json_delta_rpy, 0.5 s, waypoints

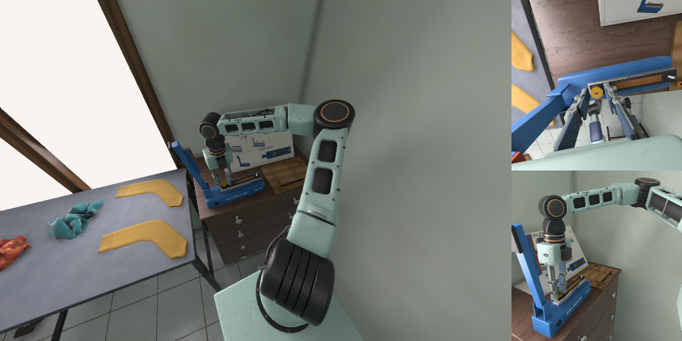R 487 22 114, 1 0 -100, 4 -100 0, 34. Base. Camera -7 101 687, 63 -30 -72, -43 -90 0

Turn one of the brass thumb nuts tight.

{"arm": {"position": {"x": 0.1, "y": 0.3, "z": -0.4}, "rotation": {"roll": 0.0, "pitch": 0.0, "yaw": -0.3}, "grip": 0.13}, "base": {"forward": -0.3, "left": 0.2, "turn_left": 0.0}}
